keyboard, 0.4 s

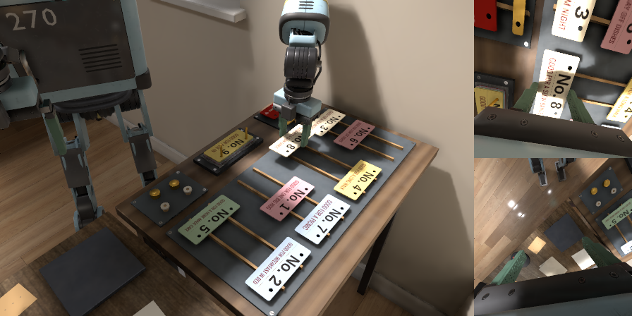R -357 373 460, 0 100 0, 95 0 32, 110. L 140 579 773, 0 100 -1, 75 -1 -66, 57. Base. Camera 627, -1 64 77, 100 2 0

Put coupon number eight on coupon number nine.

L> a73 r32 w4 x6
